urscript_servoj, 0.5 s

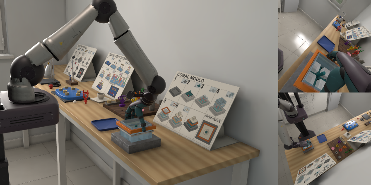R joints 13 51 -9 93 -130 -63 36, 493 -38 90, -1 3 -100, 0 100 3, 96, tips 16 -23 117, 21 116 118, 4 116 120, -13 115 117, -28 106 101. Torso joints 793. Base. Camera -187 -1133 573, 52 82 -25, 85 -53 3
servoj([0.2286, 0.8966, -0.1517, 1.6305, -2.2771, -1.1025, 0.6324])
rq_move(0)
set_thumb([0.016, -0.023, 0.117])
set_index([0.021, 0.116, 0.118])
set_middle([0.004, 0.116, 0.120])
set_ring([-0.013, 0.115, 0.117])
set_little([-0.028, 0.106, 0.101])
set_torso([0.793])
set_base([0.000, 0.000, 0.0000])

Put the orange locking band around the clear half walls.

servoj([0.2324, 0.9270, -0.1475, 1.6232, -2.2663, -1.0859, 0.6133])
set_thumb([0.013, -0.019, 0.118])
set_index([0.021, 0.111, 0.120])
set_middle([0.005, 0.108, 0.122])
set_ring([-0.012, 0.106, 0.120])
set_little([-0.028, 0.108, 0.100])
set_base([0.000, 0.000, 0.0001])
